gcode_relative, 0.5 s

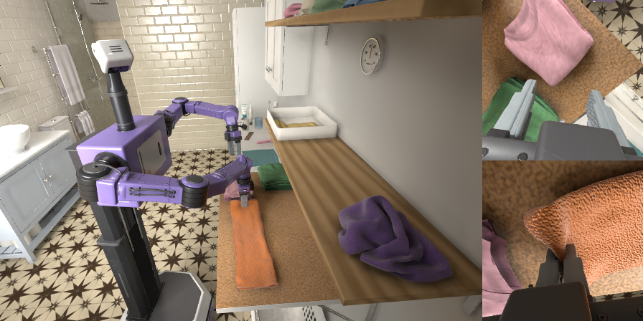R 472 115 912, 1 -3 -100, 22 -97 3, 9. L 396 366 1052, 9 -23 -97, -64 73 -23, 62. Base. Camera 597 -817 1647, -12 87 -47, 99 12 -3

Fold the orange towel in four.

T1 G91 G1 X9.8 Y-41.5 Z69.1 A5.9 B1.2 C0.2 S6.8
